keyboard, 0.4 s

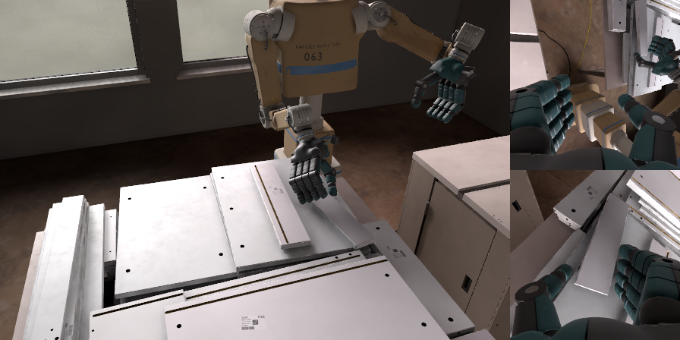R 210 808 1133, 25 75 -62, -69 -31 -66, 87, tips 0 -59 180, 43 54 184, 14 54 184, -14 54 184, -43 54 184. L 610 622 1377, -43 86 -27, -86 -48 -18, 90, tips 0 59 180, 43 -56 184, 14 -56 184, -14 -56 184, -43 -56 184. Camera 1683, -1 54 84, 100 1 0

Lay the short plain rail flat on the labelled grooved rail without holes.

R> d10 r7 s24 i11 e6 j2 x1 L> s1
